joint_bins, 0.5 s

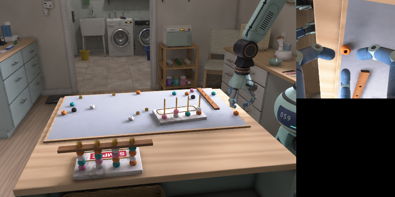R joints 12 19 130 2 27 27, 357 -77 54, 1 0 -100, 76 -65 1, 40, tips 0 -28 133, 24 14 133, -24 14 133. Torso joints 317. Base. Camera 1140 684 516, -39 -84 -38, -91 43 -1

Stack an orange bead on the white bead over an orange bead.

128 131 128 128 125 128 72 128 128 128 128 128 128 128 128 128 128 128 128 128
